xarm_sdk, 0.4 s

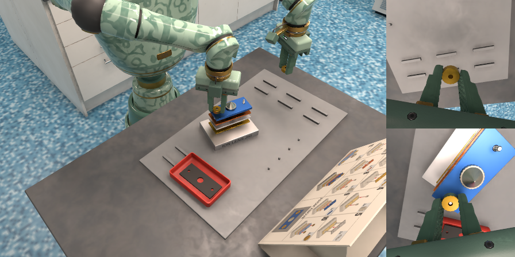R 506 -27 1014, 0 0 -100, 74 68 0, 23. L 512 221 1050, 1 1 -100, -98 20 0, 23. Base. Camera 1038 -434 1668, -57 35 -74, 54 84 -2
right.set_servo_cartesian([505.9, -27.2, 1013.6, 179.9, -0.1, 132.6])
right.set_gripper_position(174)
left.set_servo_cartesian([512.2, 220.6, 1050.2, -179.8, 0.4, -101.7])
left.set_gripper_position(181)
base.move(0.0, 0.0, 0.0)

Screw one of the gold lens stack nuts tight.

right.set_servo_cartesian([505.9, -26.4, 1013.6, 179.9, -0.2, 133.0])
right.set_gripper_position(290)
left.set_servo_cartesian([512.2, 220.6, 1050.3, -179.8, 0.4, -101.7])
left.set_gripper_position(144)
base.move(0.0, -0.1, 0.0)
